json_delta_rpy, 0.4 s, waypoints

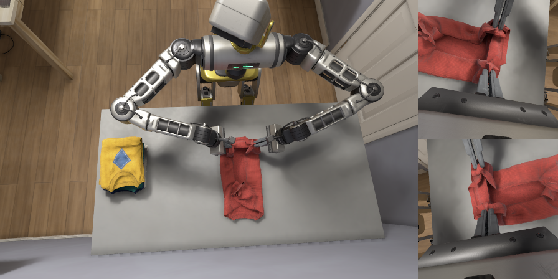R 355 -52 889, 1 57 -82, 100 -3 -1, 3. L 359 75 889, -2 -57 -82, -100 3 1, 4. Base. Camera 594 -195 1902, -26 6 -96, 8 100 4

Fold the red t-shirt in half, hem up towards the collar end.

{"right": {"position": {"x": 29.4, "y": -0.1, "z": 29.4}, "grip": 0.02}, "left": {"position": {"x": 29.3, "y": -1.2, "z": 29.7}, "rotation": {"roll": 0.0, "pitch": -0.1, "yaw": 0.0}, "grip": 0.02}, "base": {"forward": -0.1, "left": 0.0, "turn_left": 0.0}}
